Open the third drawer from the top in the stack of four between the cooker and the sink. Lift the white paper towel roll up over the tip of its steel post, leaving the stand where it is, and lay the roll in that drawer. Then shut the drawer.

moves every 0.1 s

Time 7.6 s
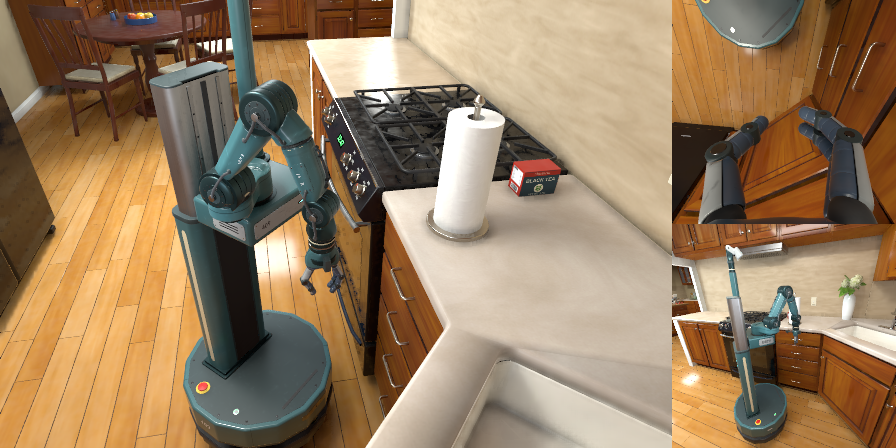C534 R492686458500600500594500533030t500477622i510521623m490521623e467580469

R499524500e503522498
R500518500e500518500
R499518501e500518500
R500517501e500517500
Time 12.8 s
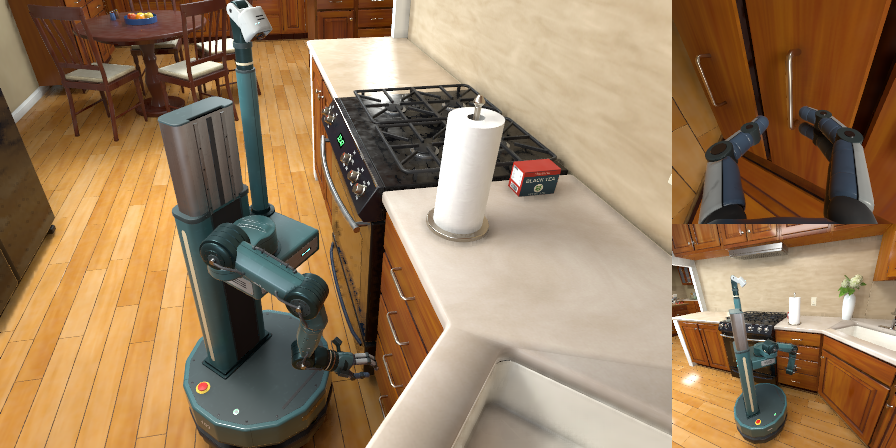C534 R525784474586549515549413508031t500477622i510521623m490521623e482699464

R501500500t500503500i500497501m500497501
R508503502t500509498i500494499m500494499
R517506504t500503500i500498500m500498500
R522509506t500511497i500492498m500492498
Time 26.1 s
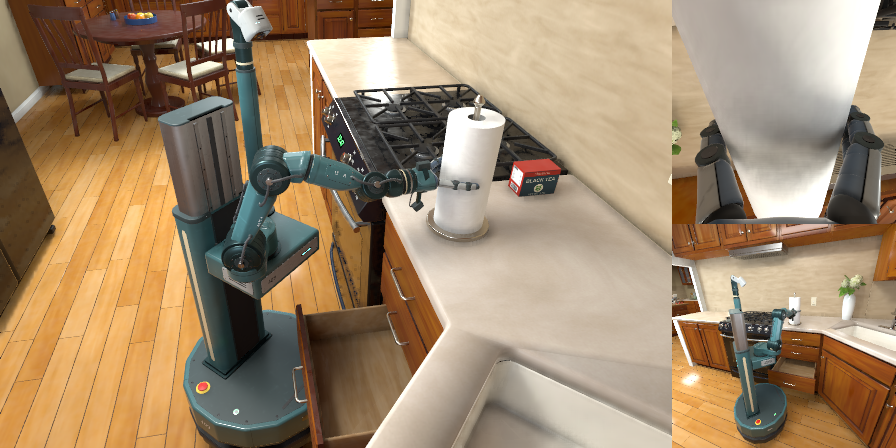C534 R574631500595500530470500595106t500433620i510565622m490565622e464620482

Rt500506502i500496501
hold
Rt500506502i500495502m500495502
R499499500t500508504i500492503m500491503
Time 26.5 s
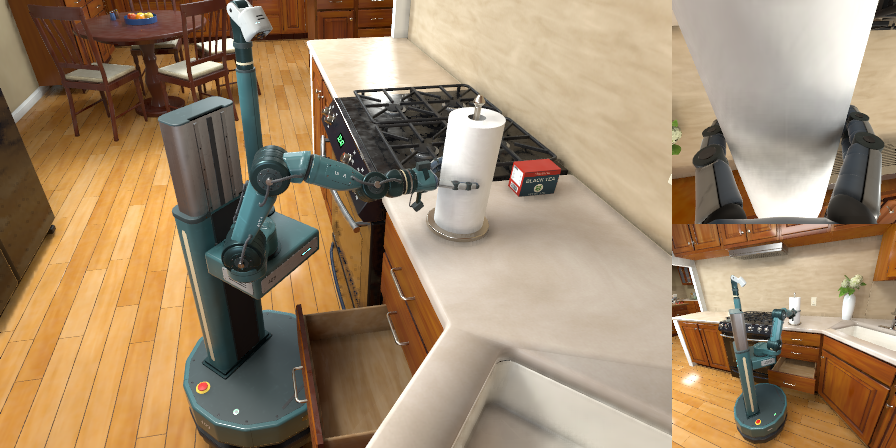C534 R574631500595500530470500595106t500436621i510564622m490564622e464620482

hold
Rt500508503
Ri500495502
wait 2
Rt500507502i500494502m500492502
Rt500508503i500493502m500491502
hold
Rt500510503i500492502m500490502
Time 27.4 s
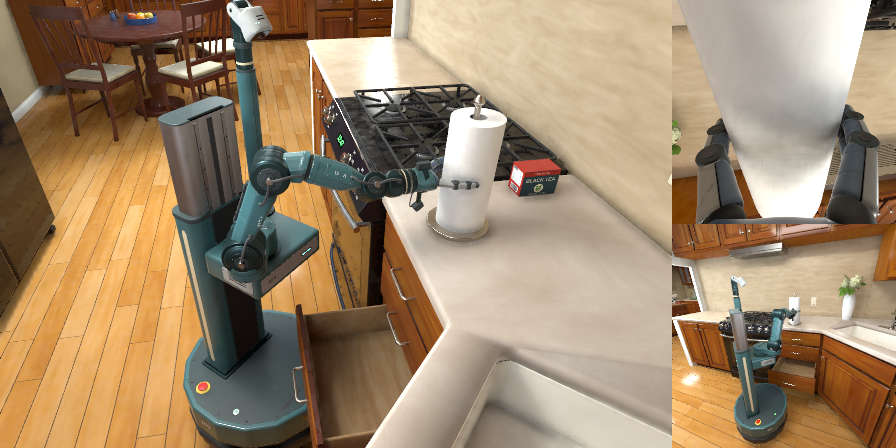C534 R574631500595500530470500595105t500440623i510559624m490559623e464620482

hold
Rt500512503i500491502m500490502
Rt500513504i500490503m500489503
Rt500514504i500489503m500487503
hold
Rt500515503i500487503m500486503
Rt500516503i500487503m500485503
Rt500517503i500486503m500484503
Rt500518503i500485503m500483503
Rt500519503i500484503m500482503
Rt500520503i500483503m500481503
R498498500
R495492499t500522503i500481503m500480503
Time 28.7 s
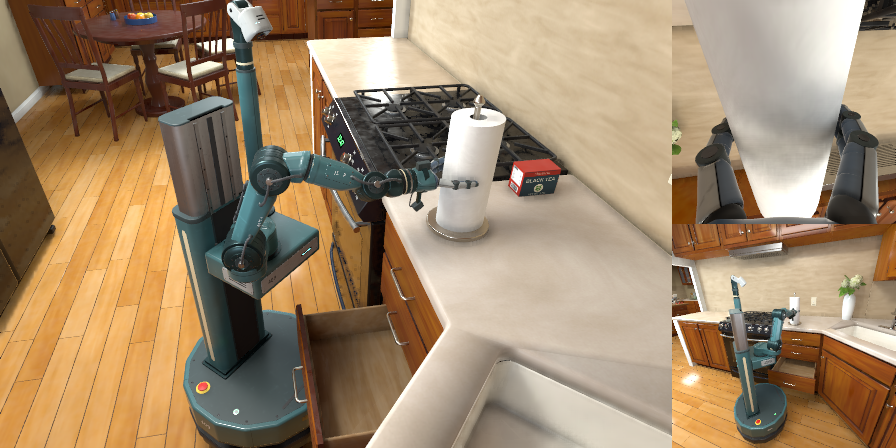C534 R574631500595500530470500595098t500444624i510556625m490556624e463620481

R492484499t500523502i500480502m500478502
R493476499
R496470499t500525502i500479502m500478502
R498464500
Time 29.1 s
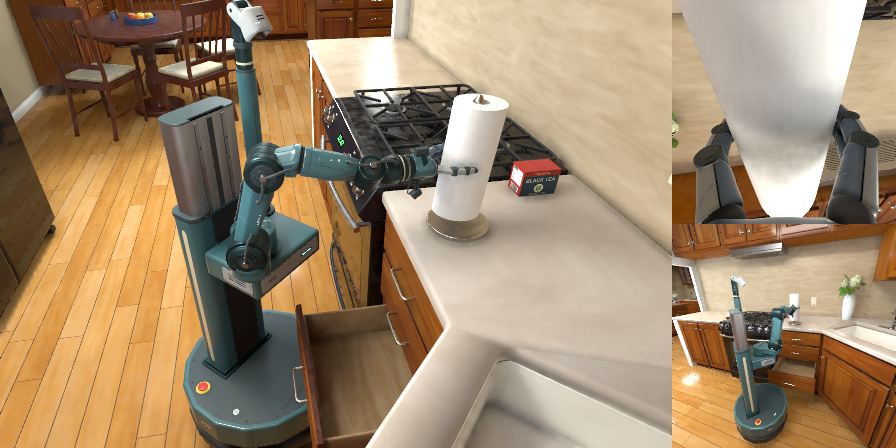C534 R572620499595500530470500595095t500444624i510554625m490553624e460618481

R498461500t500528502i500480502m500478502
R499460500501500499500t500528502i500479502m500477502
R499461500t500530500i500476501m500475501
R498466500
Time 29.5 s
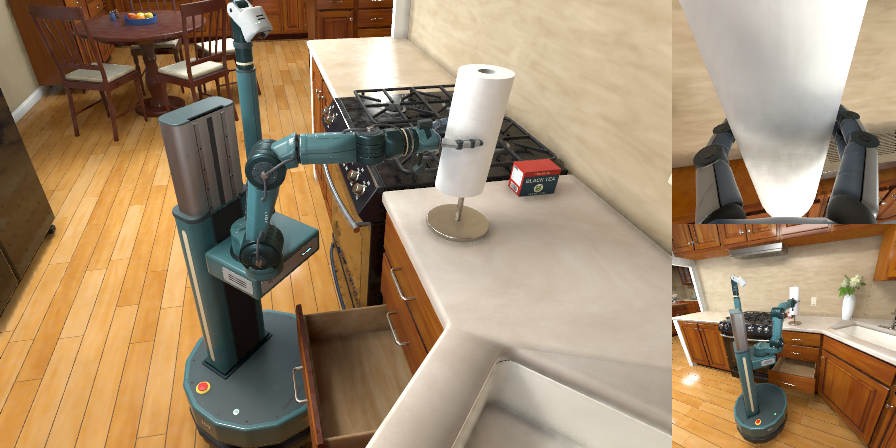C534 R572604499595500530470500595093t500445623i510553624m490553624e461617483

R498474500
R498485500
hold
hold
hold
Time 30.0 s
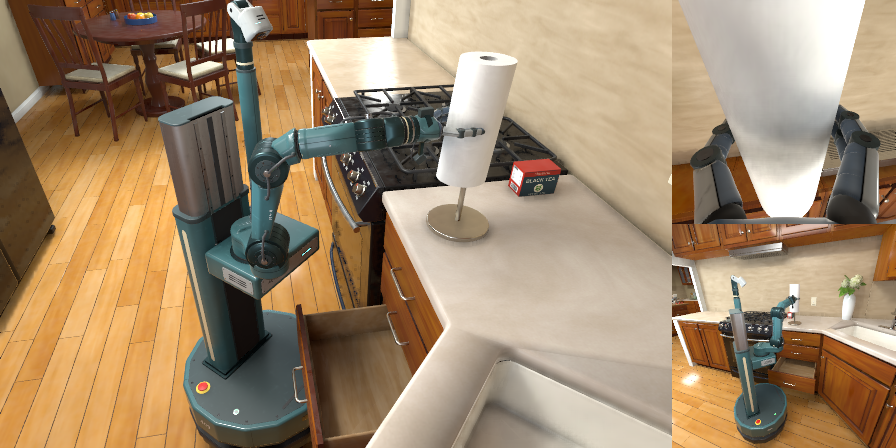C534 R572599499595499530470500595092t500446623i510553624m490552624e463616484

hold
Re500497498
R499497500
R498492500e501492500
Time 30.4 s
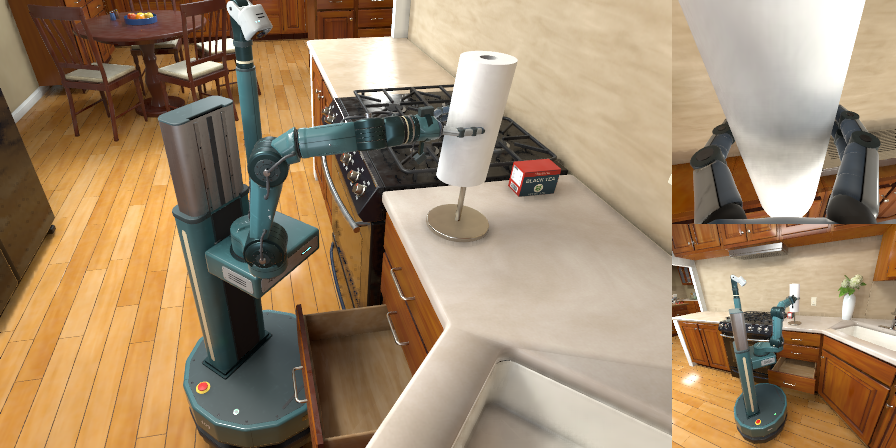C534 R572598499595499530470500595092t500446623i510553624m490552624e463616484

R499487500e500487500
R498481500e501481500
R498477499e501480500
R498473500e502480501
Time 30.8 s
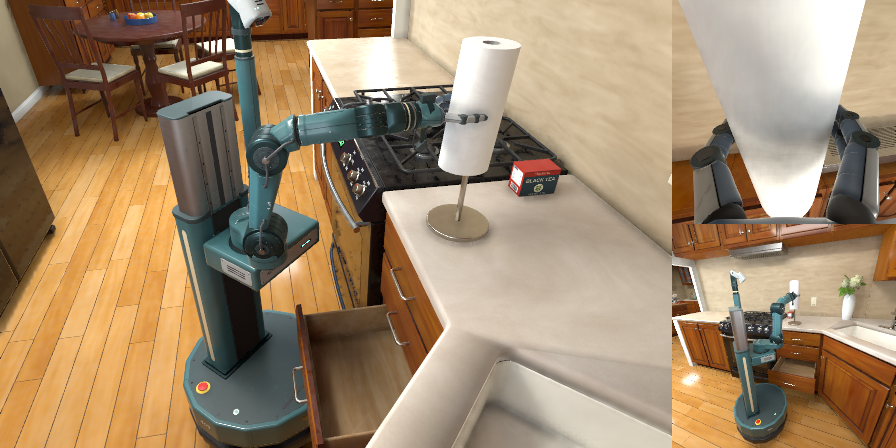C534 R572589499595499530470500595092t500446623i510553624m490552624e463609484

R498474500e502480501
R499478500e501480500
R499479500500500500500e501480500
R498478500e501480500
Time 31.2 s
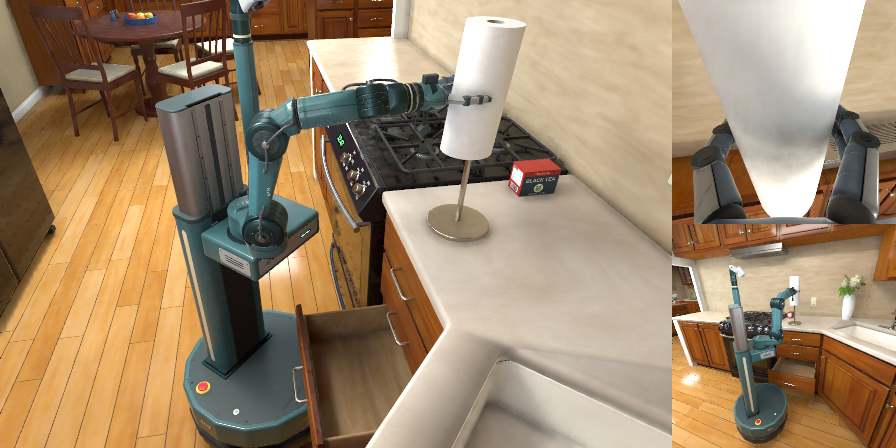C534 R572580499595500530470500595092t500446623i510553624m490552624e463600484

R498479500e500480500
R498479499e500480500
R498480500e500480500
R498479500e500480500
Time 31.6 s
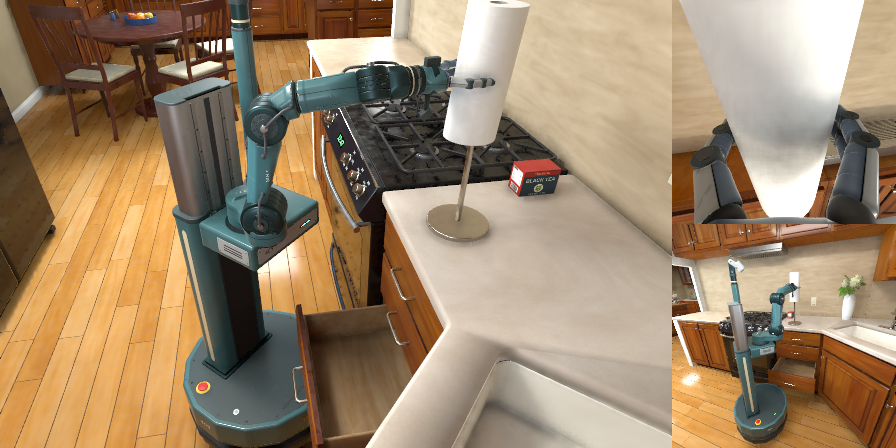C534 R572571499595500530470500595092t500446623i510552624m490552624e463591484

R498479500e500480500
R497478500e500480500
R497479500e500480500
R498479499e500480500
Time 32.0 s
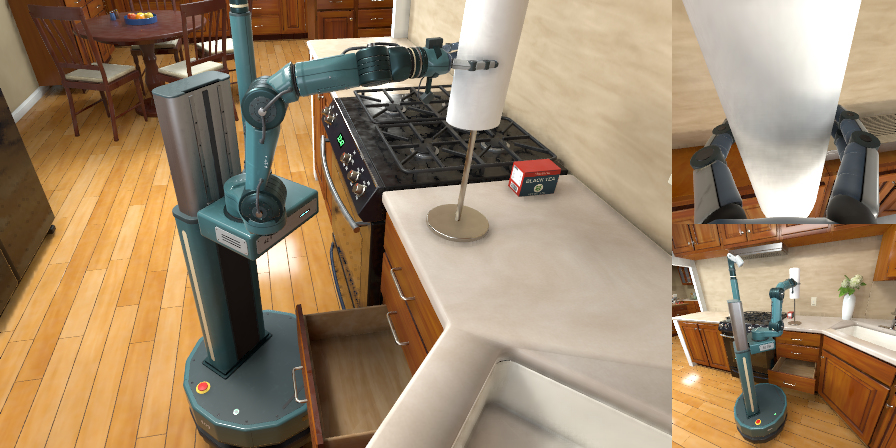C534 R572562499595500530470500595092t500446623i510552624m490552624e463582484

R498479499e501480500
R498480500e500480500
R498479500e500480500
R498479500e500480499
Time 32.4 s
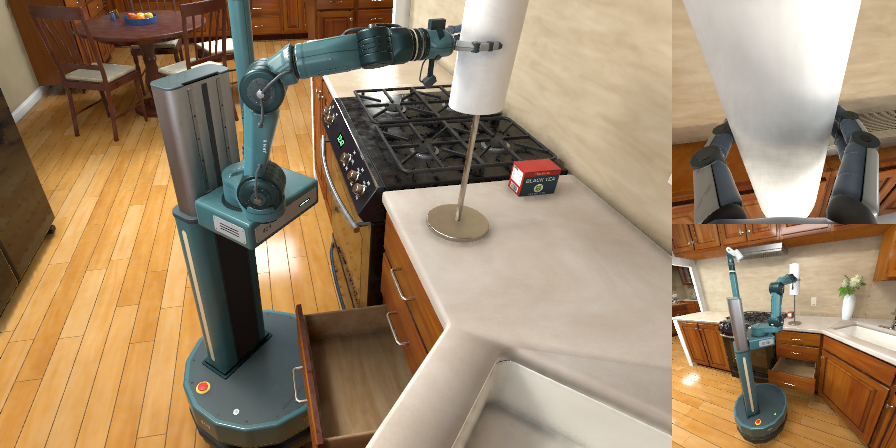C534 R572553499595500530470500595092t500446623i510552624m490552624e463573484

R498479500e500480500
R498479499e500480500
R498481500e500480499
R498485500e498480499
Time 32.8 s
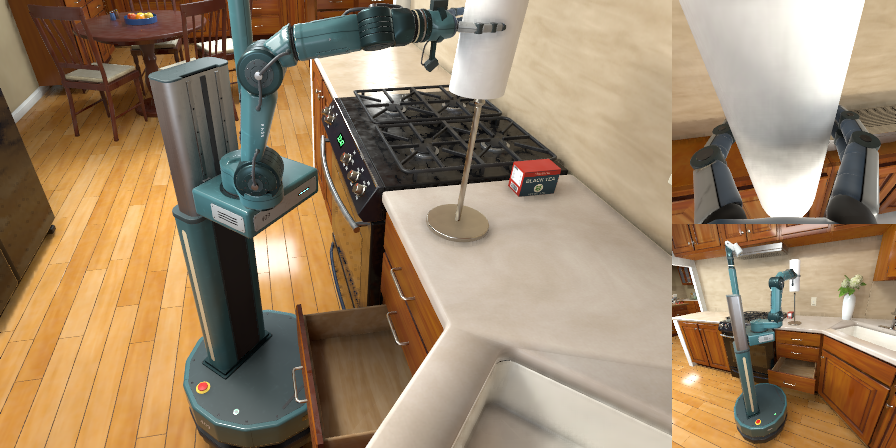C534 R572545499595500530470500595092t500446623i510552624m490552624e463564484

R498490500e499486499
hold
R498498499
hold
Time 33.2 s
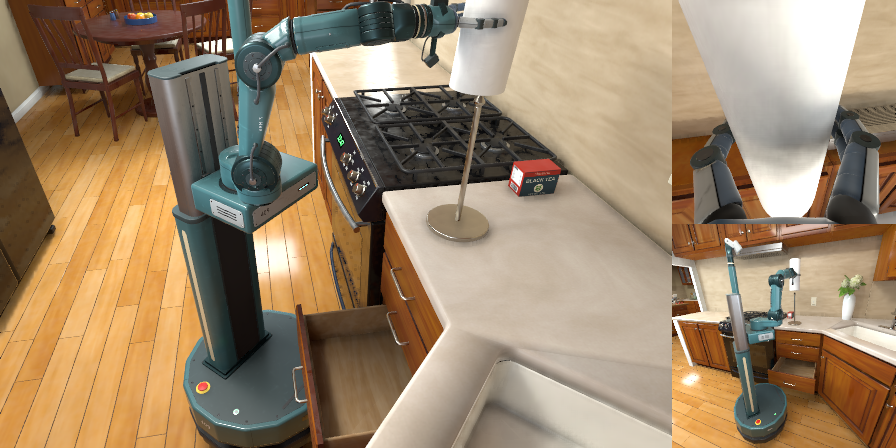C534 R572544499595500530470500595092t500446623i510552624m490552624e463561483

hold
R487497497
R475496493
R462495489
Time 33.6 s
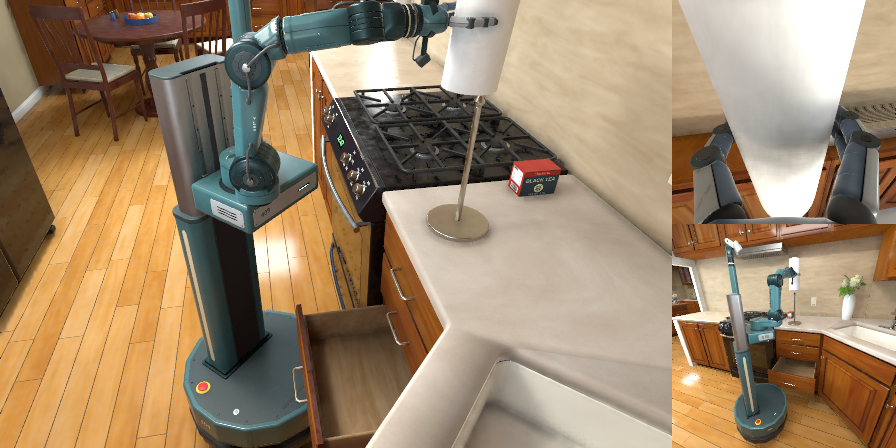C534 R565543497595500530470500595092t500446623i510552624m490552624e458560483

R453495485
R450500483501500502500e454500495
R452508483503500504500e455500496
R463522485508501507500e463500501
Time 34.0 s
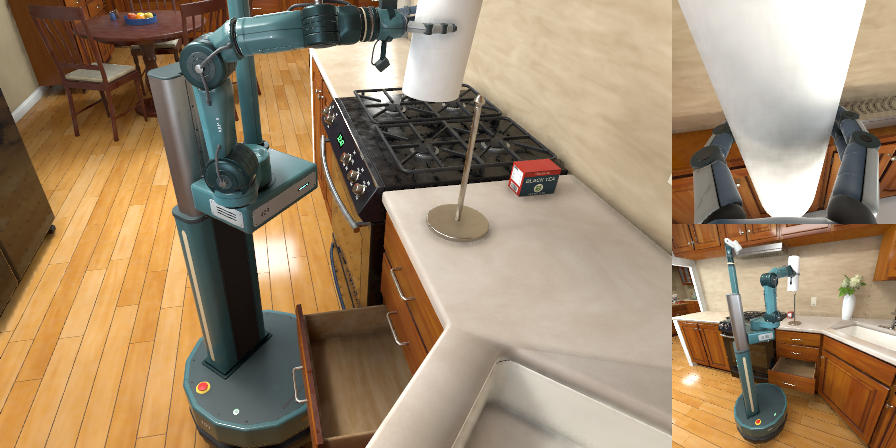C534 R545545490596502529471495596092t500446623i510552624m490552624e438560481

R477535488512502511500e474499503
R486542489513502513500
R489544489513503513500
R489543490513503512500
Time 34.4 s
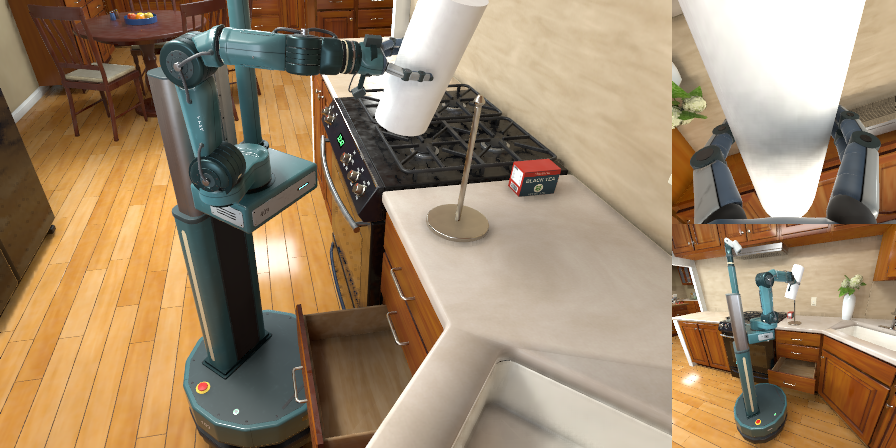C534 R538564485595514527478471593092t500446623i510552624m490552624e429560483

R489543490513504512500
R489543490513505513500
R489542490513505512500
R489542490513505512500
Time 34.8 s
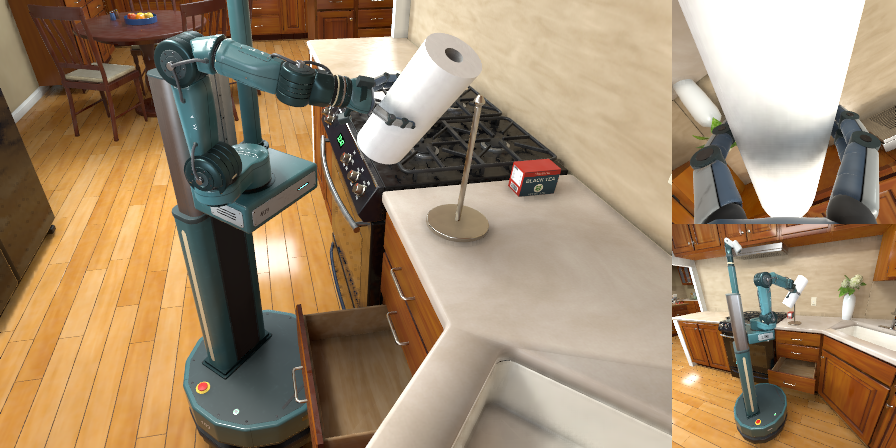C534 R533583480594526524492450586092t500446623i510552624m490552624e426560484

R489542490513506512500
R489542490513506512500
R489542490513507512500
R489542490512508511500
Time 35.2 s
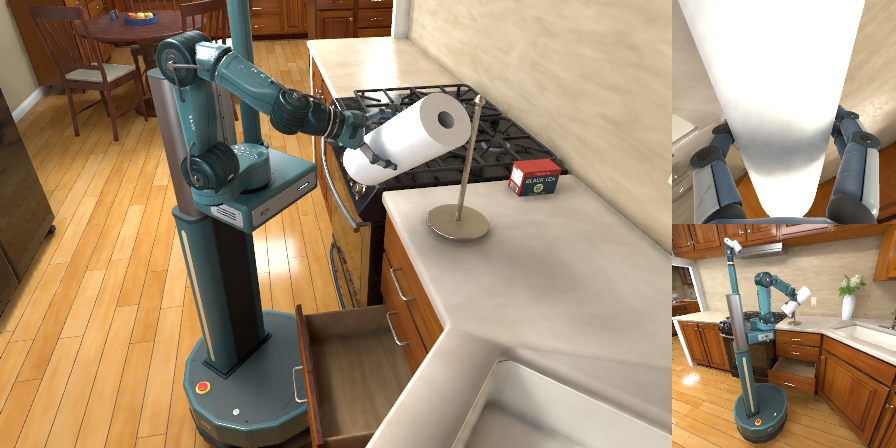C534 R529602476590538521510433574092t500445623i510552624m490552624e428560484

R489542490512508511500
R489541490512508511500e511502497
R490541490512508511500e512504494
R491542491512509511500
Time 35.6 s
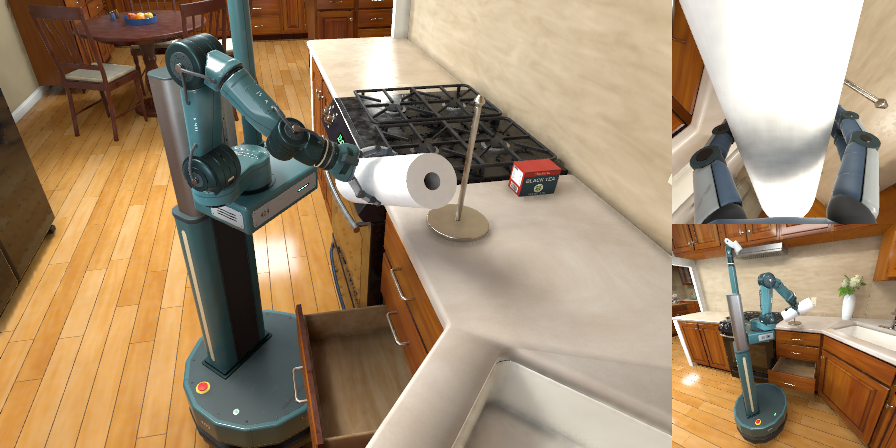C534 R525619472586547519528425560092t500445623i510552624m490552624e432561482

R488541491512510511500
R488541490511510510500
R489541490511510510500
R490541490511511510500
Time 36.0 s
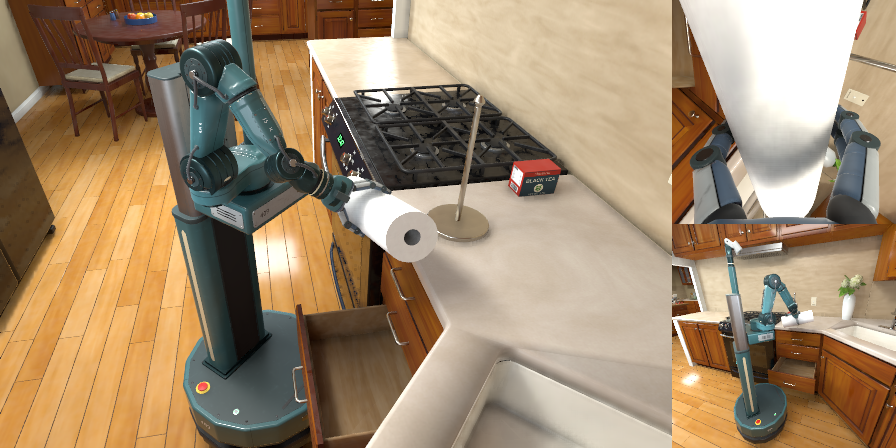C534 R519640467580558515550422538092t500445623i510552624m490552624e440562477

R490541491511511510500
R489540491510511510500
R490537491509511509500
R492529493507509507500
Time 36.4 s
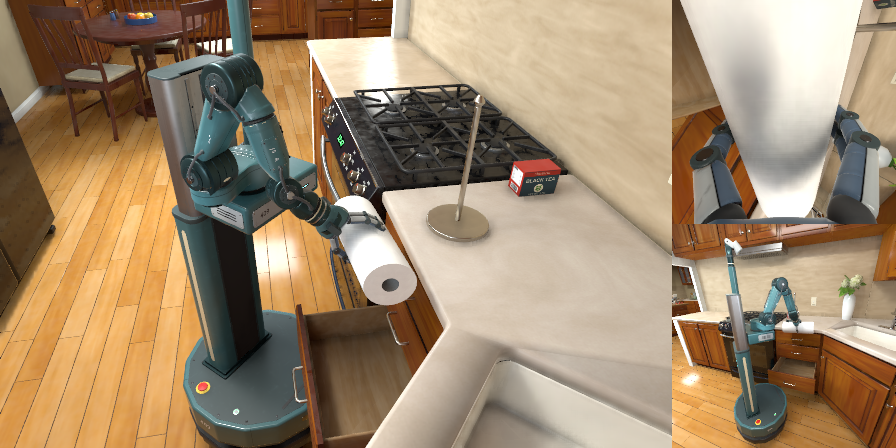C534 R515657462573567512565426517092t500445623i510552624m490552624e451567470

R494520496505506505500
R496509498503503503500
R499502500
hold
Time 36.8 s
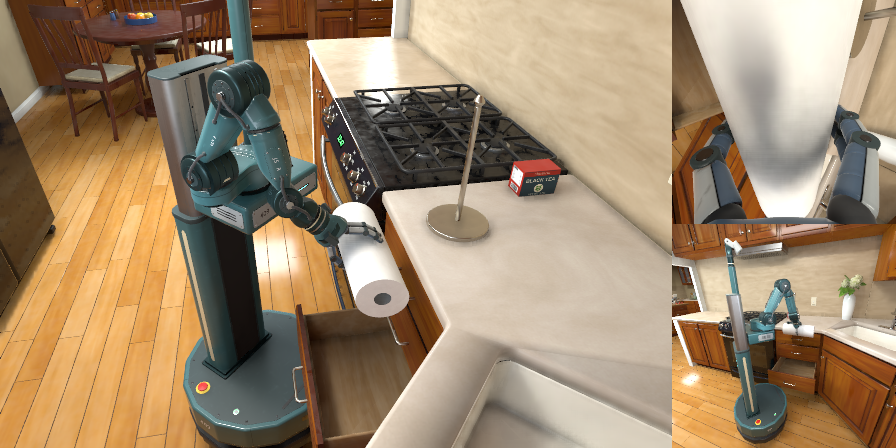C534 R514661461571569512568428511092t500445623i510552624m490552624e454569467

R499499501
hold
R499503500e499504500
R500509500e500509500
R500515501e499516501
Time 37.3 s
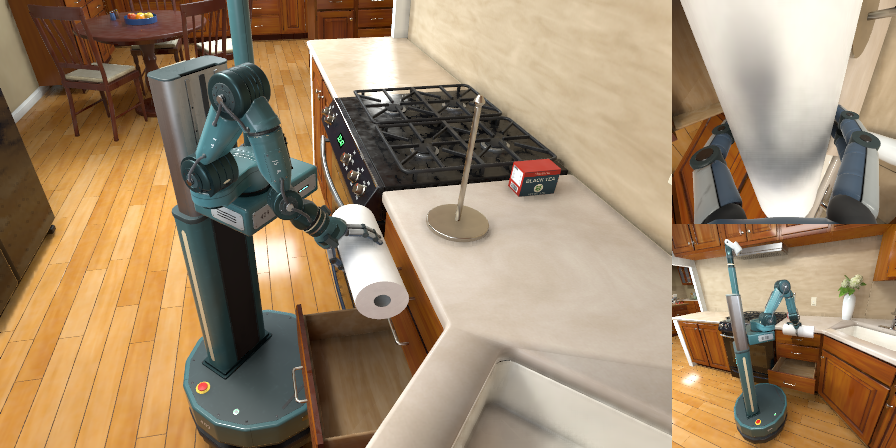C534 R514663461571569512568428511092t500445623i510552624m490552624e455571467

R500521501e500521501
R499526501e502524499
R499526500e503525498
R500523500e501523499
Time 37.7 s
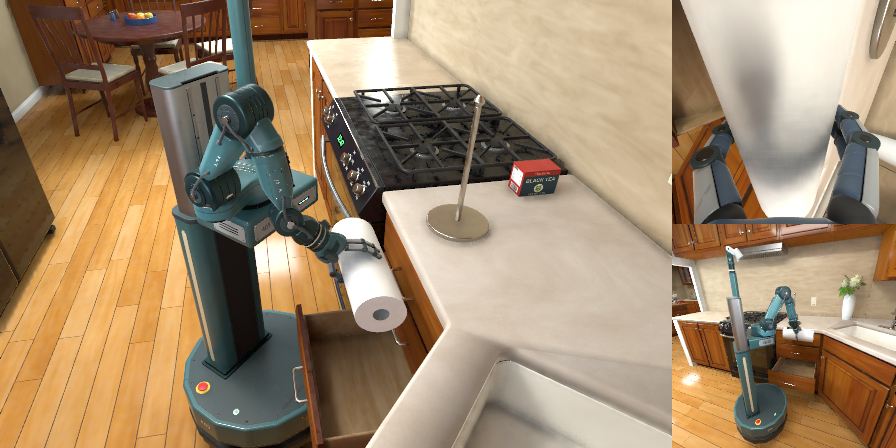C534 R514674461571569512568428511092t500445623i510552624m490552624e456581466

R500521501e500521500
R499518501e499519501
R499519501e499519501
R500521501e499521501
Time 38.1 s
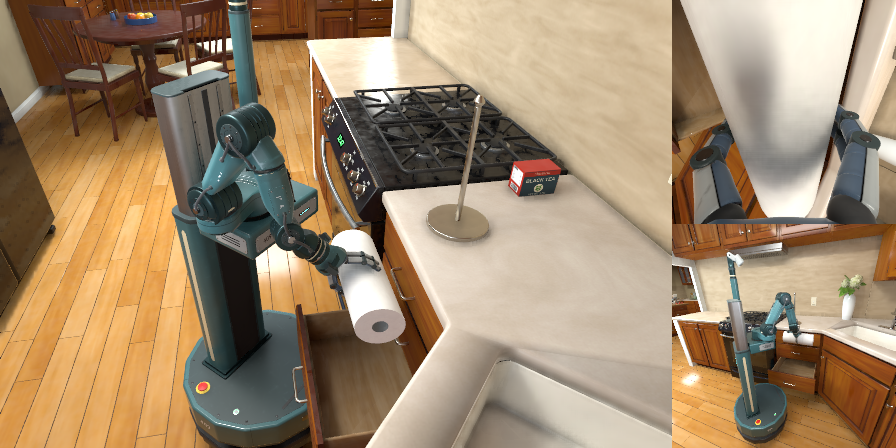C534 R514682461571569512568428511092t500445623i510552624m490552624e456591466

R500521500e500522500
R499521500e500521500
R499520501e498521501
R500516501e496518503
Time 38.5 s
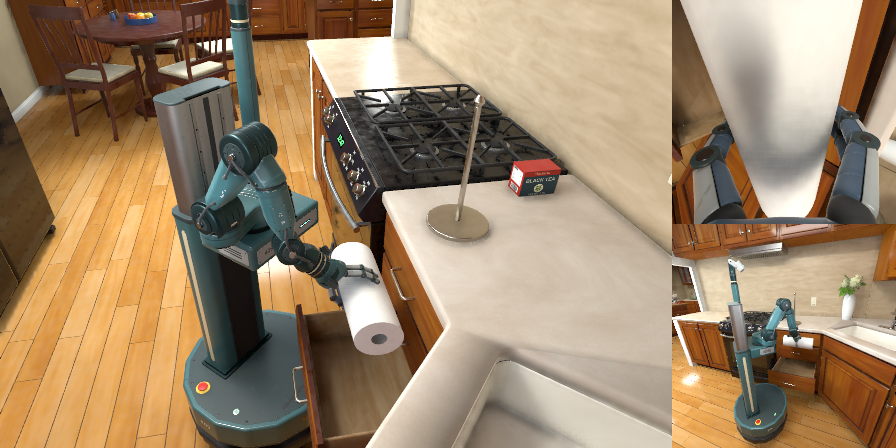C534 R514693461571569512568428511092t500445623i510552624m490552624e455600466

R500510500e495513503
hold
hold
hold
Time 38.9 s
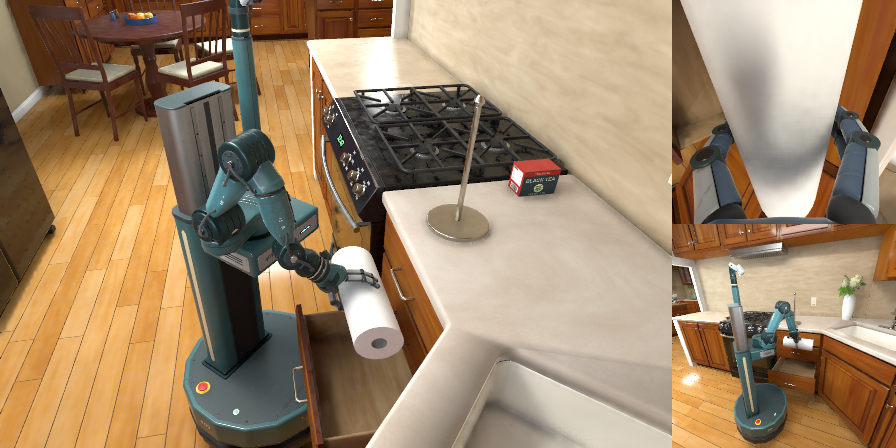C534 R514696461571569512568428511092t500445623i510552624m490552624e454604467

hold
R499502501
R499511502499500501500
R499522504499500502500e510514496
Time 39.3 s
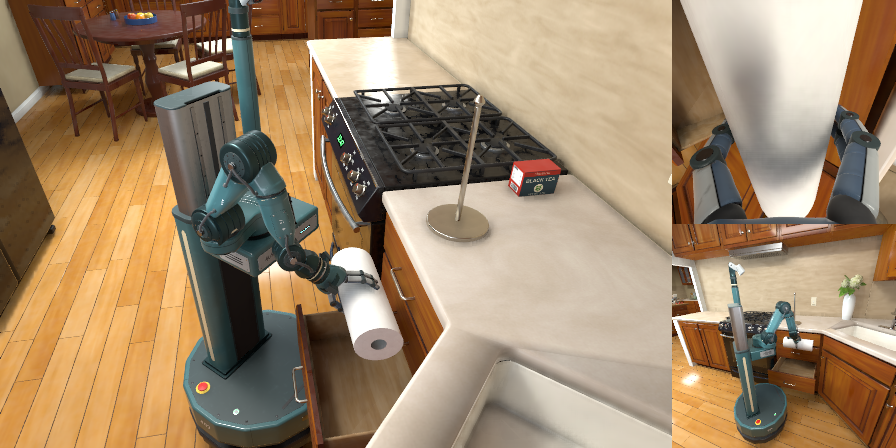C534 R514698462571570511569428512092t500445623i510552624m490552624e456605467

R499535507499500504500
R498545509498501505500
R499550509498501505500
R498551509498500505500
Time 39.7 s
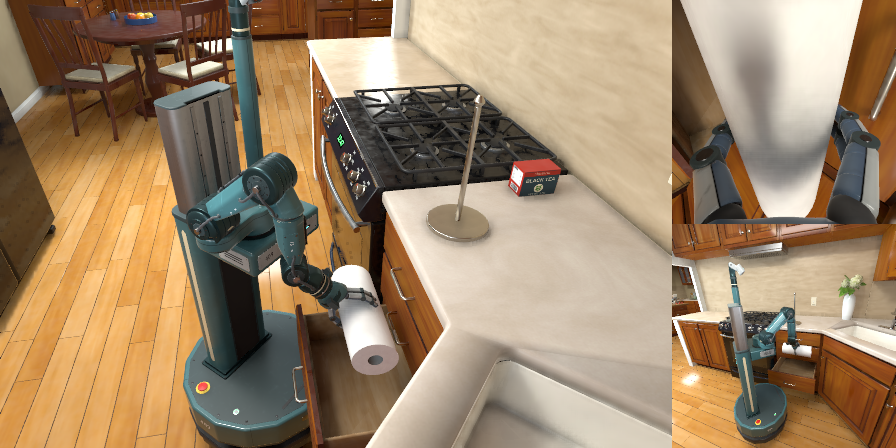C534 R513714464567574509573433512092t500445623i510552624m490552624e467618464

R498552509498500505500
R498552509499501505500
R498551509499501505500
R498551510498500506500
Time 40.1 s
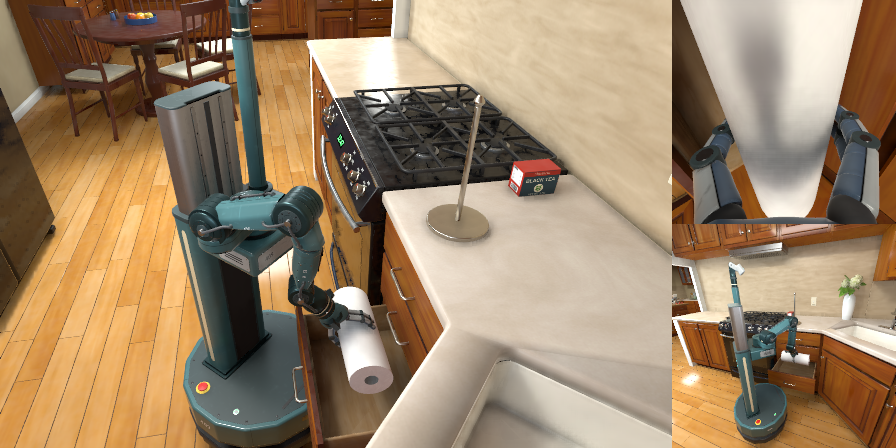C534 R513740469560579508578439513092t500445623i510552624m490552624e480638464

R498551510498500506500
R498550509498501505500
R498547507499501504500
R498545505499500503500
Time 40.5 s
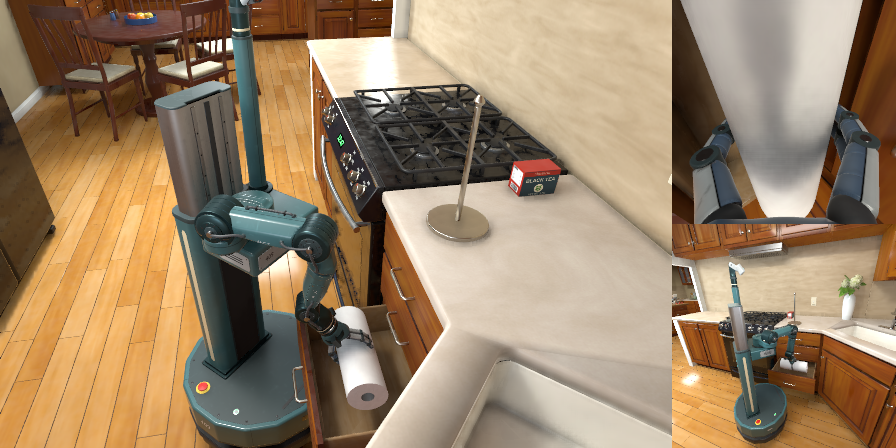C534 R512763472554584505583446514092t500445623i510552624m490552624e489658468

R498541503
R498537501
R499529500e483528505
R499521500
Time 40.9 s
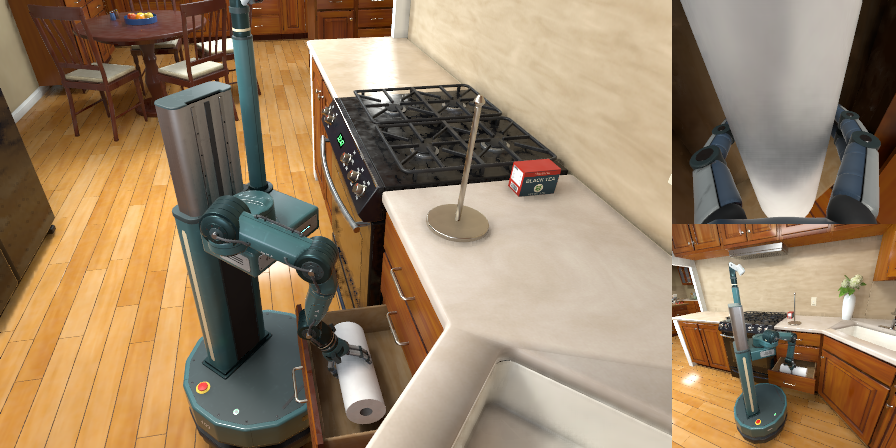C534 R512780473553585505584447515092t500445623i510552624m490552624e486675469

R499514500
R500510500
R500505500
hold
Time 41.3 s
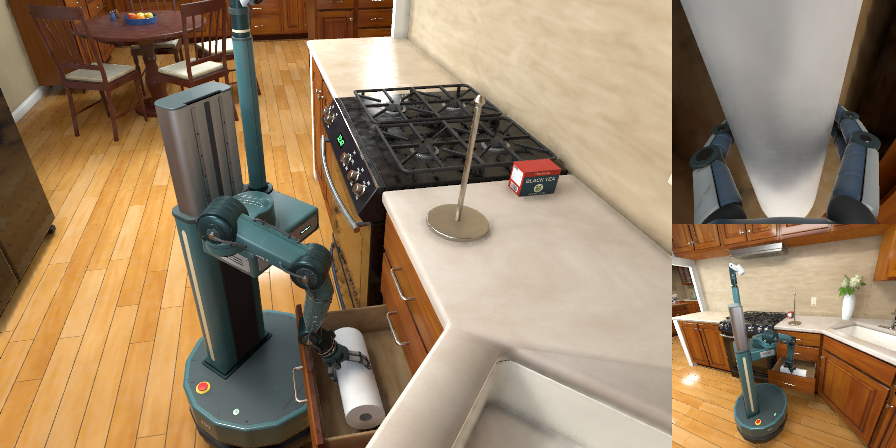C534 R512785473553585505584447515092t500445623i510552624m490552624e485680470

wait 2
Ri500476502
hold
R500500500
hold
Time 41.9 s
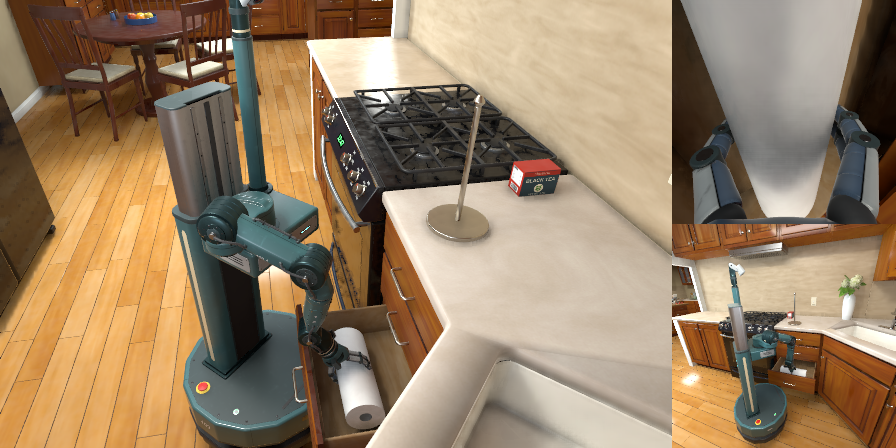C534 R512785473553585505584447515092t500445623i510552624m490552624e485680470

R500499501
hold
hold
Rt500515502i500488501m500488501
Rt500501500i500500501m500500501
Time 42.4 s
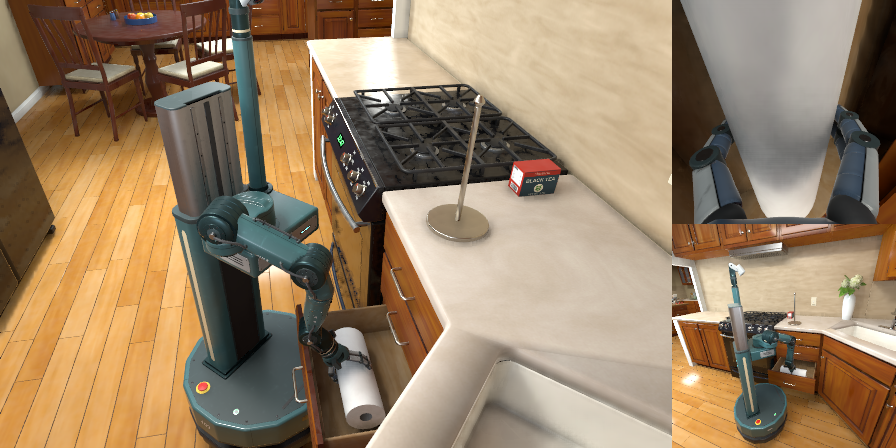C534 R512785473553585505584447515093t500445623i510552624m490552624e485680470

Rt500499500i500502500m500502500
Rt500498500i500503500m500503500
Rt500497500i500503500m500503500
R500500500t500492500i500508499m500508499
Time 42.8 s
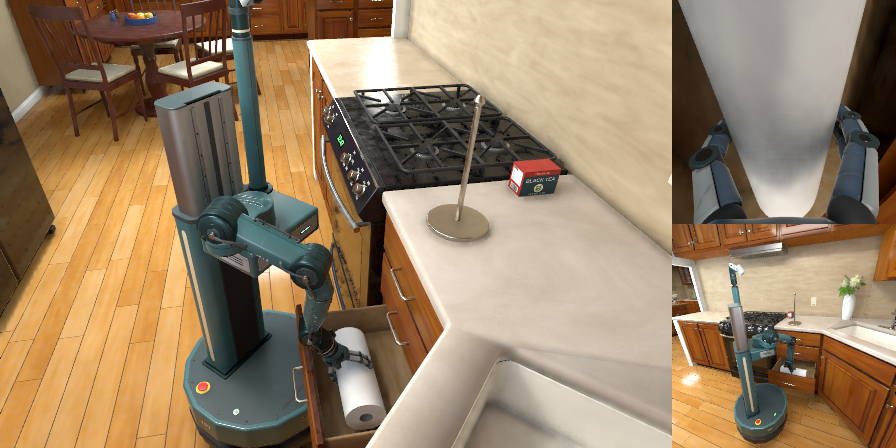C534 R512785473553585505584447515102t500441622i510557624m490556624e485680470

Rt500483493i500517493m500517493
Rt500475484i500524487m500523487
Rt500479483i500518488
Rt500490492i500511492
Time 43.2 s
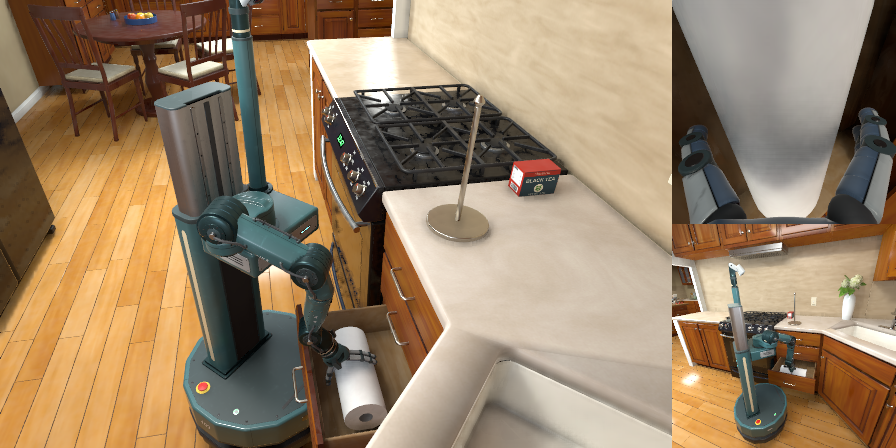C534 R512785473553585505584447515106t500416608i510578614m490577614e485680470

Rt500499499
hold
R498494500t500502502
R496483499501500500500
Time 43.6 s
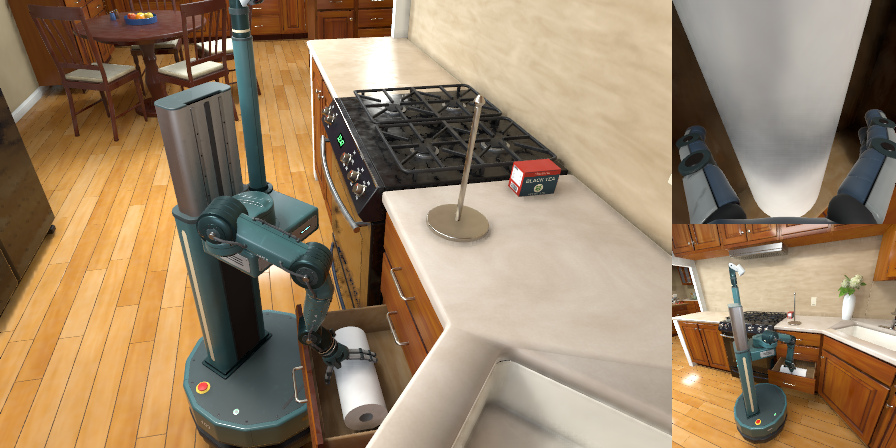C534 R512783473553585505584447515106t500417610i510580612m490580612e485679470

R493470499
R490458499501500500500
R489450498501500500500
R488447498502499501500
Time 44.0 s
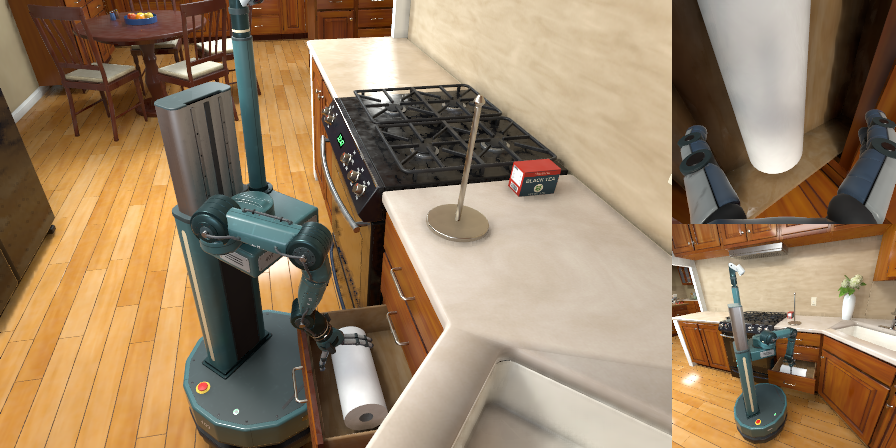C534 R508764472553585506584447514106t500418610i510580612m490580612e485662467

R483450496
R474456492501500500500
R464468487501500500500e466469480
R456484483e458486472
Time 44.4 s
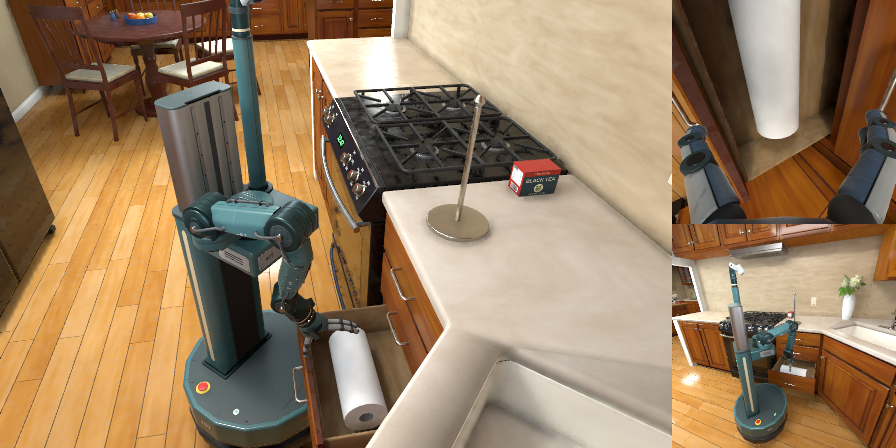C534 R497748469552585508584447513106t500418610i510580612m490580612e475643461

R451497480
R449504479e454507458
R450506479e452510455
R450507480e445511458
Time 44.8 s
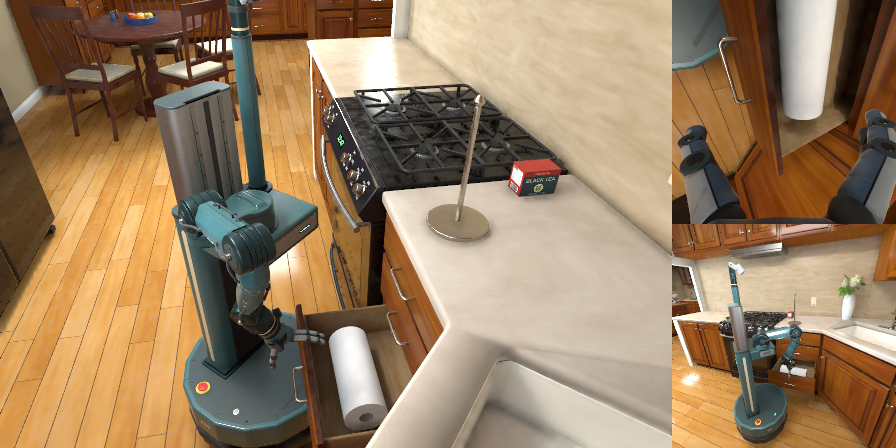C534 R473749458552585508584447513106t500418610i510580612m490580612e455645443

R453513481e441515466
R457523483
R467535487
R480544492e471544490
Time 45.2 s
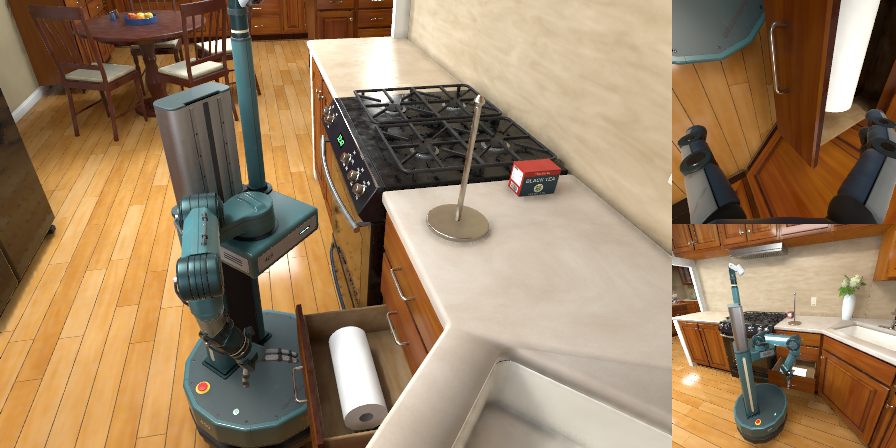C534 R456761452553585508583447513106t500418610i510580612m490580612e431655433

R491550496e486550495
R499552499500500501500e497549506
R501545500
R501533500
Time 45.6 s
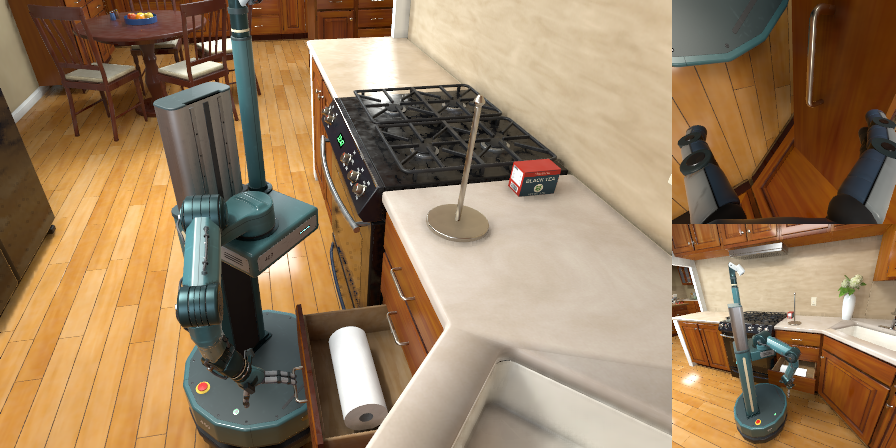C534 R455782451553585509584447513106t500418610i510580612m490580612e427676434

R501520500
hold
R500501500
hold
R500500500500500500500
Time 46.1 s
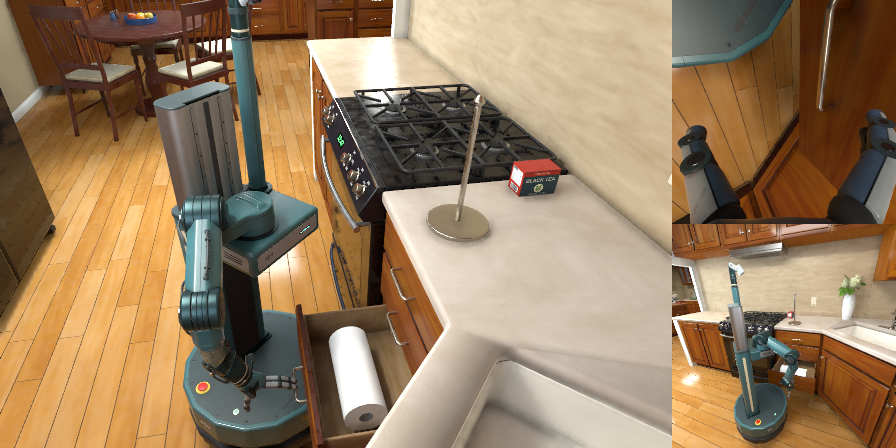C534 R455786451552585508584447513106t500418610i510580612m490580612e427681435

hold
hold
R509499502
R518499503
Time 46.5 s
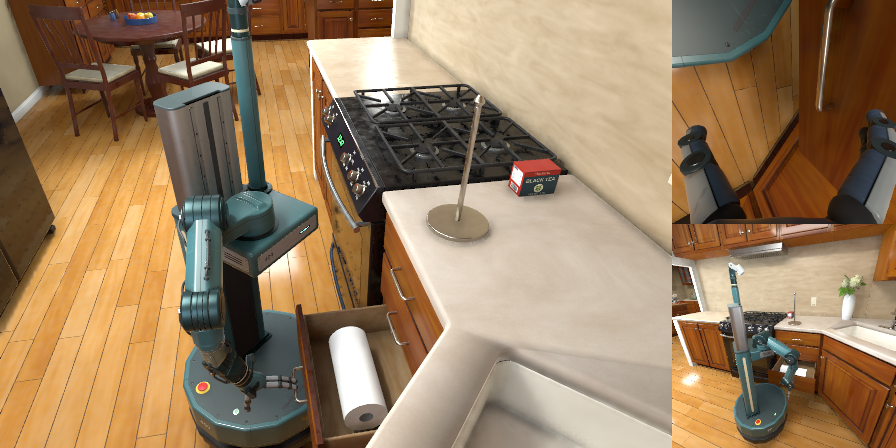C534 R456786451552585509584447513106t500418610i510580612m490580612e429681435

R525500504
R530500505
R538500506
R546500507i500503498m500502499
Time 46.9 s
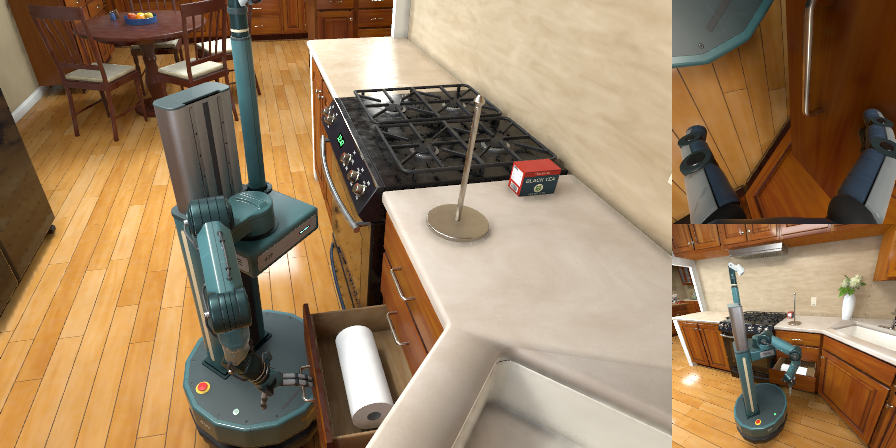C534 R469786453553585509584447513106t500418610i510579613m490579612e444682436

R549500508
R549500508
R548500508i500504498m500502499
R548500508i500504497
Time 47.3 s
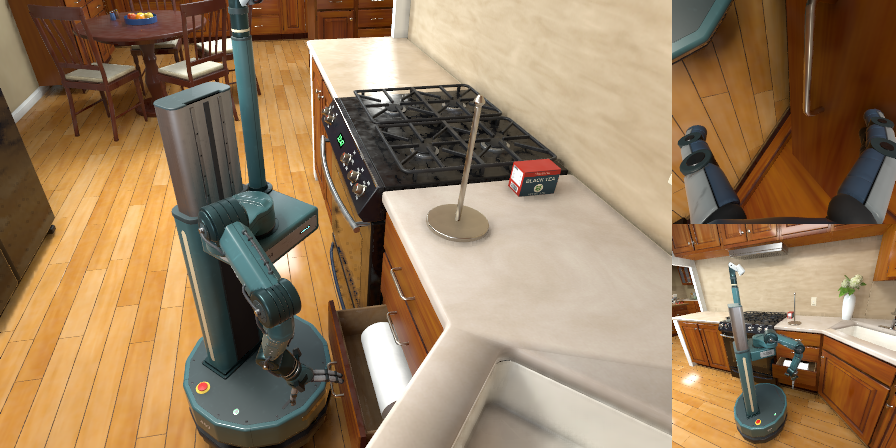C534 R490786457552585509584447513106t500418610i510580612m490580612e469682442

R549500507m500502499
R548499507m500502499e537497524
R544499507
R539499506i500503497m500502498
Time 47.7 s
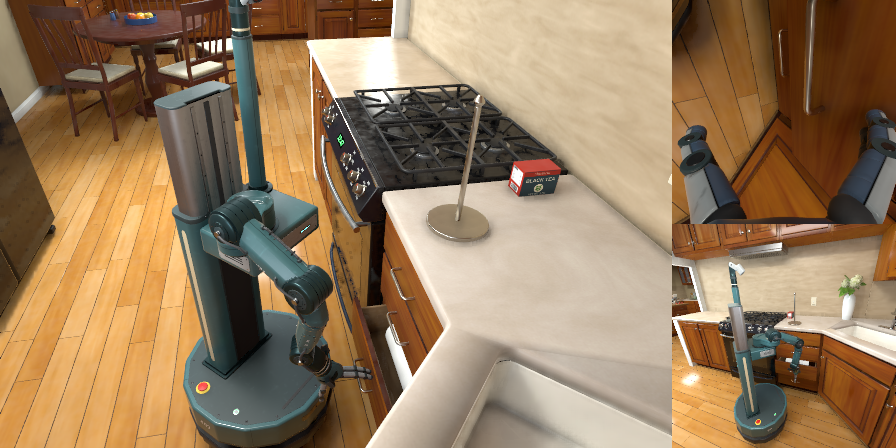C534 R510786460552585509584447513106t500418610i510581611m490581612e485681452

R533499505
R528499504
R522499503i500504497
R518499503i500503498
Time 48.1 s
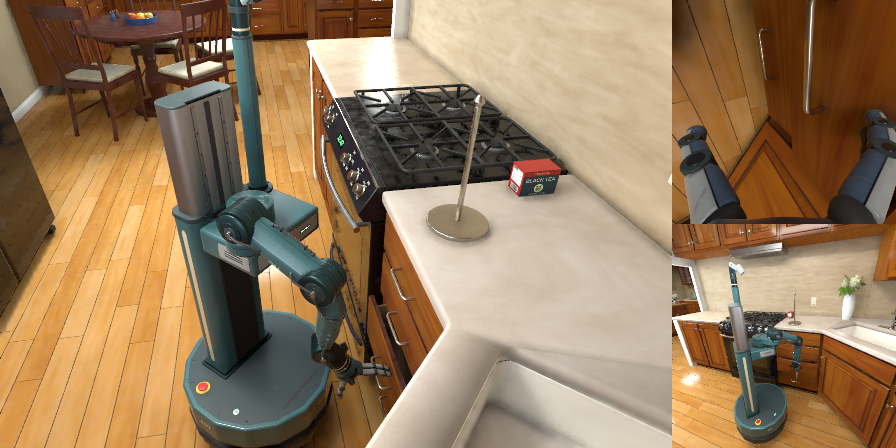C534 R522786462552585509584447513106t500418610i510580612m490581611e493680457

R515499502i500502499
R514499502
R511499501m500502498
R508499501
